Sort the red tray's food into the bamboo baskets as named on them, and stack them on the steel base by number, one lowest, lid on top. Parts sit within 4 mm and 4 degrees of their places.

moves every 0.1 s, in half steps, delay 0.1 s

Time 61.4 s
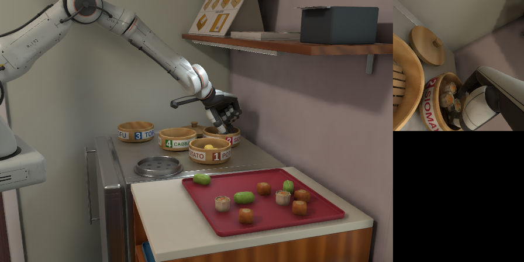C515 R532599611546589499528486595022t521536677i522595679m510563592r486560582l469559575e420489541

R499498498t500501500m499499510r500498508l500500504
R499484498l501498505
R499464498r500501505
R499450492t500497500i499503499m500500503r500500503l501498504
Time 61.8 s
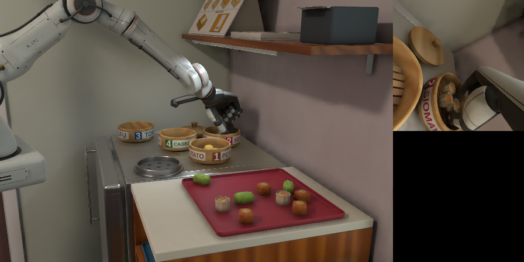C515 R532597611546589499528486595022t521536677i522597679m509562602r486557590l470556581e419488541

R500450478m500500503r500500503
R506464450
R512476422500502500500
R515488402498504501500m500500501
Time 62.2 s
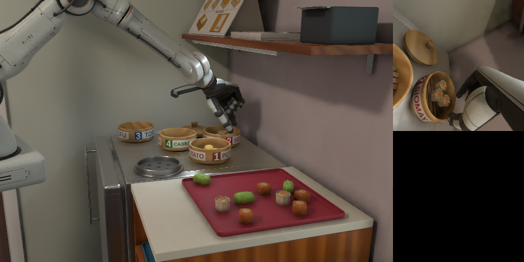C515 R533588604546589499529486595026t521533677i521600678m509562605r486557594l470555584e416483537

R515496395499506503500
R517498390499506503500
R517500390498506501500
R515500391496506501500
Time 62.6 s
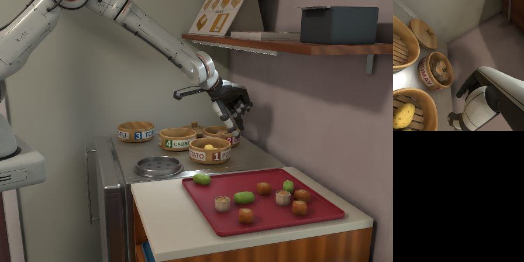C515 R537587581545589497532487594026t521533677i521600678m509562606r486557594l470555584e416480528

R514500393496506501500
R515498391496506501500
R515500391
R516498393498506501500
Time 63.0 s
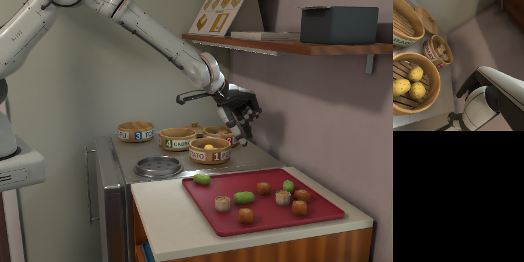C515 R541587557545589494536489593026t521533677i521600678m509562606r486557594l470555584e417478519

R515500391498508501500
R515498391496506501500
R515498391496506501500
R517498395498506501500
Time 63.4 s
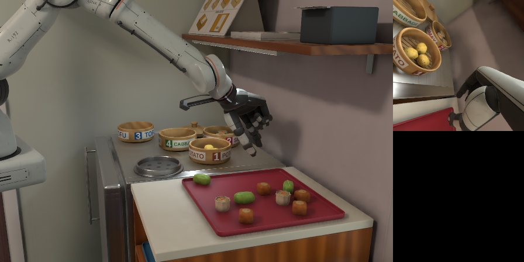C515 R545587533544589491540490591026t521533677i521600678m509562606r486557594l470555584e418479510

R516498393498506501500
R515498391496506501500
R516498393496506501500
R517500395498506501500
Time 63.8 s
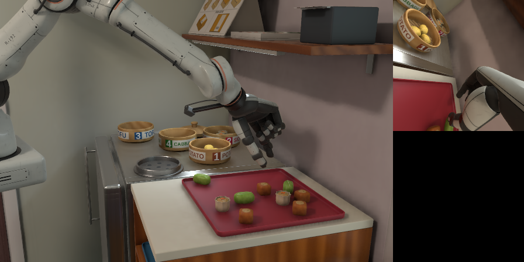C515 R548588509542590488544492590026t521533677i521600678m509562606r486557594l470555584e421482501

R515502395498506501500
R511506408497504499500
R510512423497504499500
R505518448
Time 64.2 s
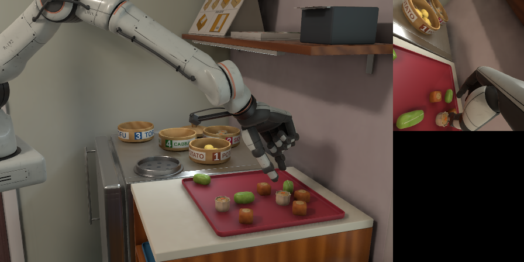C515 R552589487541590486547493588026t521533677i521600678m509562606r486557594l470555584e424488492

R503518471
R500512489
hold
hold
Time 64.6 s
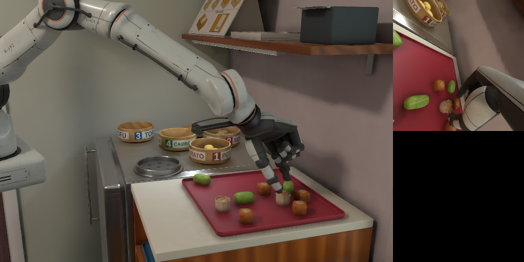C515 R553593481541590485547493588026t521533677i521600678m509562606r486557594l470555584e426492488

hold
hold
hold
R500516500500504500500
R502532499500508500500
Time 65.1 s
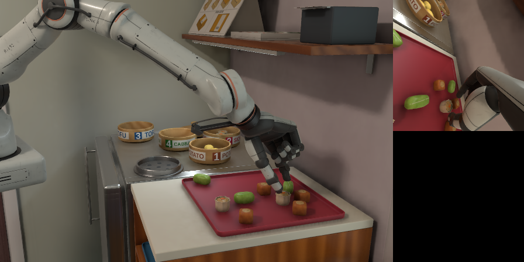C515 R553593481541590485548493588026t521533677i521600678m509562606r486557594l470555584e426492488

R500538500500510500500
R498528501499508498500t500503500i500498500
R496518501499504498500t500506500i500496500
R498508501
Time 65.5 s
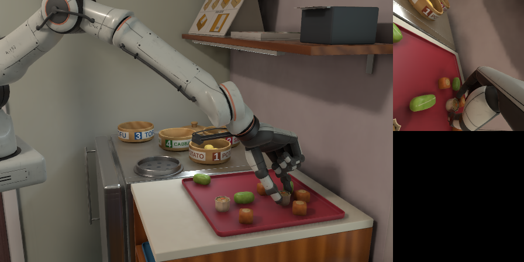C515 R554600481540590482553493585026t521533677i521600678m509562606r486557594l470555584e428494488

R498500501t500505500i500496500
Rt500504500i500496500
Rt500504500i500496500
Rt500504500i500496500
